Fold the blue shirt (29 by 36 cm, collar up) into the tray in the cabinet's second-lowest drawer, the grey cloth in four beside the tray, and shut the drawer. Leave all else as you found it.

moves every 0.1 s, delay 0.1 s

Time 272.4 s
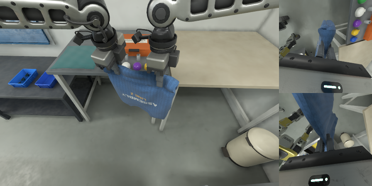C550 R517575322510599495543500590009e577502302 L480575340511597523542474587009e409512301 E500550

B438500500
B441500501
B447500501
R500500501 B456500501
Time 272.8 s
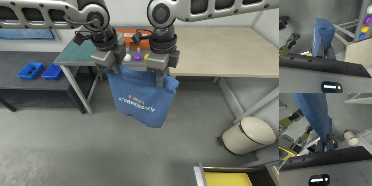C550 R517575322510599495543500590009e577502302 L480575340511597524542474587009e409512301 E500550

B468500500
B480500500
hold
B500500496
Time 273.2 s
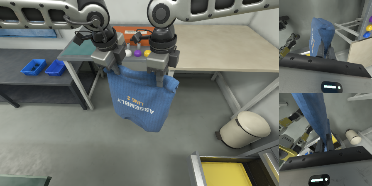C550 R517575323510599496543500590009e577503300 L480575340511597524542474587009e409512299 E500550

B502500490
B501500483
B501500477
B501500471
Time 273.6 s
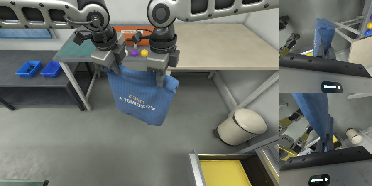C550 R517575322510599495543500590009e576502300 L480575340511597523542474587009e408512297 E500550

L501500500 B501500465
R501500500 Le500497499 B501500458
B501500452
L501499500500501500500 B502499447
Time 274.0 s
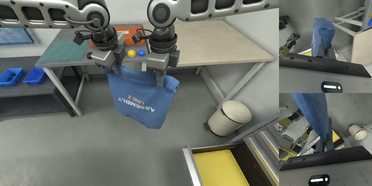C550 R518575322510599495543500590009e576502300 L480574340511597524541474587009e408511296 E500550

B503499443
B503500438
R501500500500501500500 B503500434
B503500430
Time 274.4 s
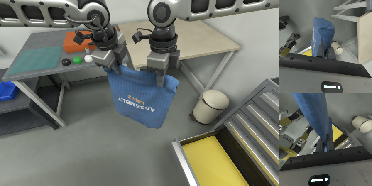C550 R518574322509599495543500590008e575502300 L480574340511597523542474587009e407511295 E500550

B503500426
B503500423
L500500500 B503500420
B503500418
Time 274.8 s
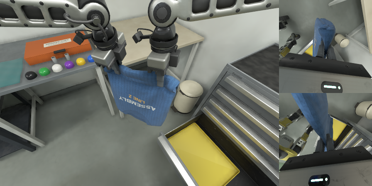C550 R518574322509599495544500590008e575502301 L480574340511597523542474587009e407511295 E500550

B504499417
B504499416
B504500416
B503500416
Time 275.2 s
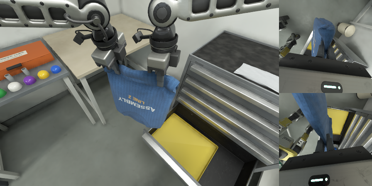C550 R518574322509599495544500590008e575502301 L480574340511597523542474587009e407511295 E500550

B503500416
B503500417
B504500419
B504499421
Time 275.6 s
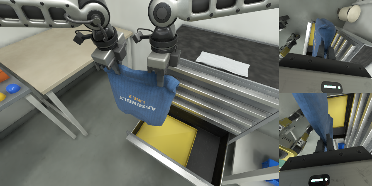C550 R518574322509599495544500590008e577502299 L480574340511597523542474587009e409511298 E500550

B503499423
B503500426
B503500430
B503500434
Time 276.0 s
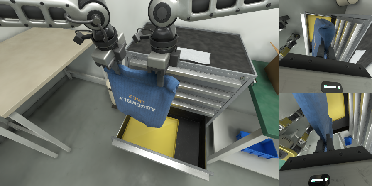C550 R518574322509599495544500590008e577502299 L480574340511597523542474587009e409511298 E500550

B503500438
B502500443
B502500448
B502500454
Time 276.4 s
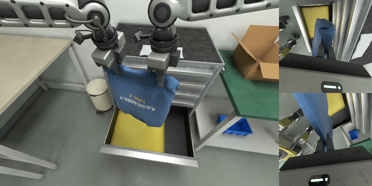C550 R518574322509599495544500590008e576502300 L480574340511597523542474587009e408511296 E500550

R499500500 B502500459
L499500500 B501500465
B501500471
B501500478
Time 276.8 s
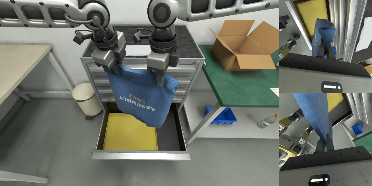C550 R518575322509599495544500590008e576502300 L480574340511597523542474587009e408511297 E500550

B501500484
R499499500 L499500500 B501500491
hold
hold
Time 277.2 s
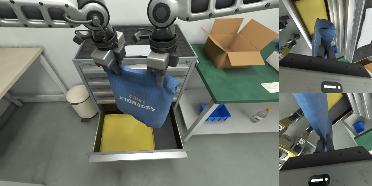C550 R517574322509599495544500590008e577502299 L480574340511597523542474587009e409511298 E500550

R500500500
hold
hold
hold
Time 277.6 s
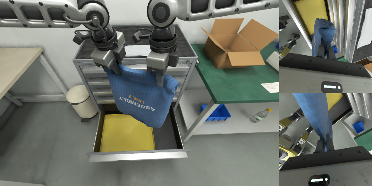C550 R517574322509599495544500590008e577502299 L480574340511597523542474587009e409511298 E500550

hold
hold
hold
hold
